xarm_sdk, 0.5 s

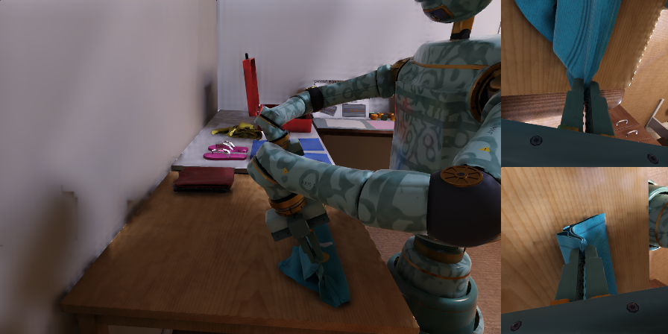R 410 -129 102, -45 -1 -89, -89 -1 45, 5. L 403 262 103, -46 0 -89, -89 0 46, 5. Base. Camera 511 789 485, 5 -93 -35, -100 -6 2
right.set_servo_cartesian([409.9, -128.9, 101.7, 153.2, -0.1, -89.5])
right.set_gripper_position(36)
left.set_servo_cartesian([403.4, 262.4, 102.7, 152.9, 0.0, -89.9])
left.set_gripper_position(36)
base.move(0.0, 0.0, 0.0)

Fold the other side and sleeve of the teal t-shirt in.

right.set_servo_cartesian([434.7, -128.8, 73.8, 149.8, -0.1, -89.6])
right.set_gripper_position(52)
left.set_servo_cartesian([428.6, 262.5, 74.8, 149.6, -0.2, -89.9])
left.set_gripper_position(48)
